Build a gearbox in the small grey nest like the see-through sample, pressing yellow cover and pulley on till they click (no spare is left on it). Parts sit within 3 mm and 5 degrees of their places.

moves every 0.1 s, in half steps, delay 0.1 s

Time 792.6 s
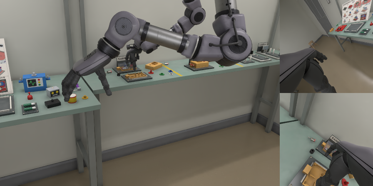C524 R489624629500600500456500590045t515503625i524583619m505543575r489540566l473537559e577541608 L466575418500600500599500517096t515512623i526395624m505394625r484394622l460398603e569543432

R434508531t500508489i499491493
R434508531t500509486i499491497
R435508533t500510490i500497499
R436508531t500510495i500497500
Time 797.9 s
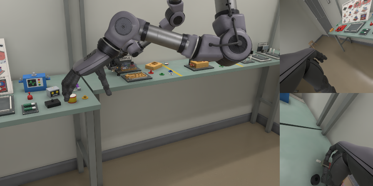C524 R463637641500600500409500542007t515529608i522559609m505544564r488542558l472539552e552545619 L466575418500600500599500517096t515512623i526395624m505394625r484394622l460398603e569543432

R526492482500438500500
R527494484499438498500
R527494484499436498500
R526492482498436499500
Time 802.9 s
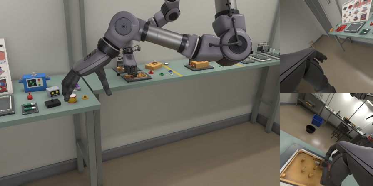C524 R493637618502600502527501404012t515526608i522562610m505544565r488542558l473539553e546540629 L466575418500600500599500517096t515512623i526395624m505394625r484394622l460398603e569543432

Rt500508500r500499507
R500502500t500504500
R500504500t500503500
Rt500502500
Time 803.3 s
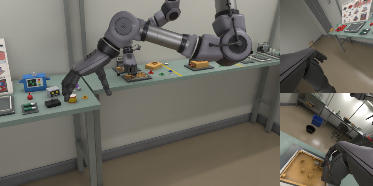C524 R493636618502600502527501404002t515533608i522557610m505543574r489540566l473537559e546540630 L466575418500600500599500517096t515512623i526395624m505394625r484394622l460398603e569543432

R500504500t500503500
R500504500t501503498i500496498m500500499r500500499
R500506500t501507496i499491495m500500497r500500497l500500498
R500508500t501503498i500494497
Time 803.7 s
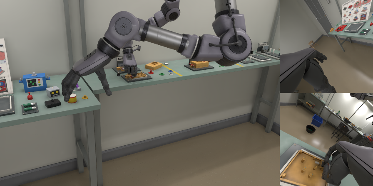C524 R493637618502600502527501404000t516537607i522554609m505543574r489540566l473537559e546540630 L466575418500600500599500517096t515512623i526395624m505394625r484394622l460398603e569543432

Rt500502499i500498499m500500497r500500497l500500497
Rt500502500m500500497r500500497
Rt500501501i500501501m500500497l500500498
Rt500499501i500502501m500500497r500500497l500500498
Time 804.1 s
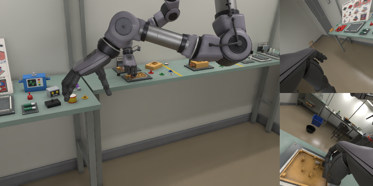C524 R493638618502600502527501404000t516540605i521551606m505544570r489540561l473537556e545541629 L466575418500600500599500517096t515512623i526395624m505394625r484394622l460398603e569543432

Ri500502502m500500497r500501498l500500498
Rt499498502i500502502l500501499
R501492498t499497502i500503502m500500501r500500501l500500501
R509482493t499496502i500505502m500500505r500499504l500500503
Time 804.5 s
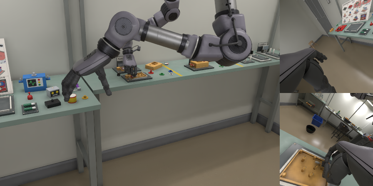C524 R493637618501600502527501404000t516539606i521552607m505544566r488541559l473538554e545540629 L466575418500600500599500517096t515512623i526395624m505394625r484394622l460398603e569543432

R529472479499502498500t500496501i501505501m500500506r500499506l500500505
R550468463i500504501m500500506r500500505
R560470454500502500500
R558472454498502501500
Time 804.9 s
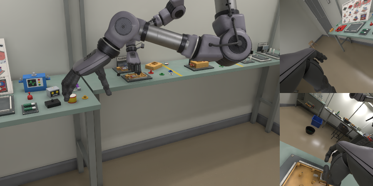C524 R501631613502600502526501403001t516535608i522558609m505543573r489540565l473538559e553537632 L466575418500600500599500517096t515512623i526395624m505394625r484394622l460398603e569543432

R543480467498502501500
R524488483500502500500
R510496493
hold
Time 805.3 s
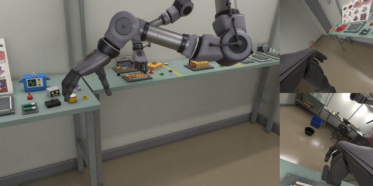C524 R509627606502600502524502403001t516534608i522558610m505543574r489540566l473538559e564533633 L466575418500600500599500517096t515512623i526395624m505394625r484394622l460398603e569543432

hold
hold
hold
B495497503
B487493507
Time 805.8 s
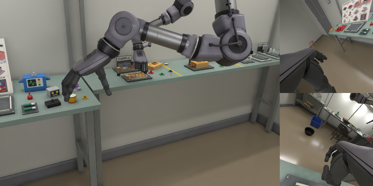C524 R509628606502600502524501403001t516534608i522558610m505543574r489540566l473538559e564533633 L466575418500600500599500517096t515512623i526395624m505394625r484394622l460398603e569543432

B477487512
B468482517
B460477523
B454474526
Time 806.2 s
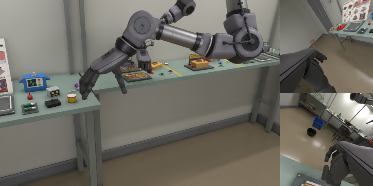C524 R515628612502600502528501404001t516534608i522558610m505543574r489540566l473538559e569533640 L480575422500600500598500521096t515512623i526395624m505394625r484394622l460398603e580543439

B450471528
B446469530
B444467532
B442466533
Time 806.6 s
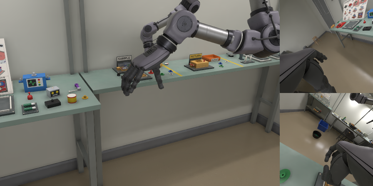C524 R528628625502600502537501407001t516534608i522558610m505543574r489540566l473538559e578533657 L510575433500600500595500530096t515512623i526395624m505394625r484394622l460398603e607542457

B444468531
B447470529
B451472527
B457475525
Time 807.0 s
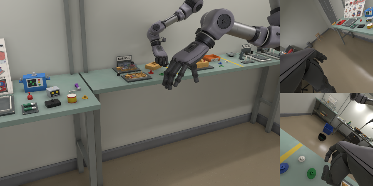C524 R541628641502600502545501411001t516534608i522558610m505543574r489540566l473538559e588533677 L541575448500600500592500539096t515512623i526395624m505394625r484394622l460398603e636542481

B463479521
B471484516
B479488512
B489494506
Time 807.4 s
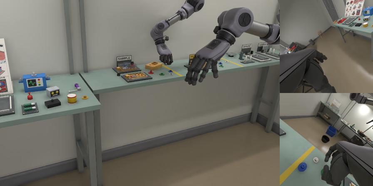C524 R548628651501600502551501414001t516534608i522558610m505543574r489540566l473538559e593533691 L560575458500600500590500544096t515512623i526395624m505394625r484394622l460398603e654543499

hold
hold
hold
hold
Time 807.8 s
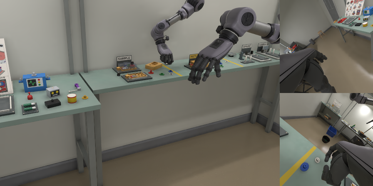C524 R548628652501600502551501414001t516534608i522558610m505543574r489540566l473538559e594533694 L561575459500600500590500545096t515512623i526395624m505394625r484394622l460398603e656543502

hold
hold
R508498496500502500500t500497500i500503500
R520496490498506500500t500495500i501505500
R532496484498508502500
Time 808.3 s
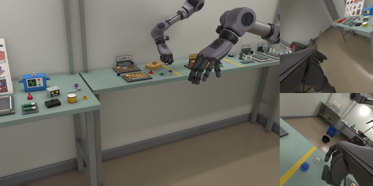C524 R549627652501600502551501414002t516534608i522559610m505543574r489540566l473538559e594533694 L561575459500600500590500545096t515512623i526395624m505394625r484394622l460398603e656543502

R534496480498510502500
R528502482496508502500
R518508490498504502500
R508510496
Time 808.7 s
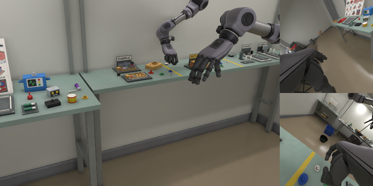C524 R556627648500600500545500411009t516530608i522563610m505543574r489540566l473538559e601531694 L561575459500600500590500545096t515512623i526395624m505394625r484394622l460398603e656543502

R504510498500502500500
R500508500
hold
hold
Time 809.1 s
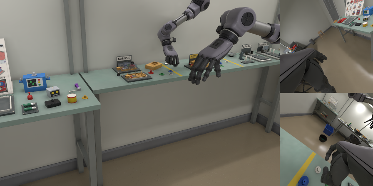C524 R557629647500600500544500410009t516529608i522563610m505543574r489540566l473538559e602532692 L561575459500600500590500545096t515512623i526395624m505394625r484394622l460398603e656543502

hold
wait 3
R498512500
R498524498
R498540494
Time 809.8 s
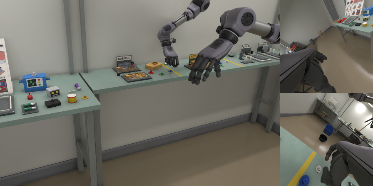C524 R556631647500600500544500410009t516529608i522563610m505543574r489540566l473538559e602533691 L561575459500600500590500545096t515512623i526395624m505394625r484394622l460398603e656543502

R498552496
R498550496
R500538498t500503500i500498500
R500522500t500506500i500495500
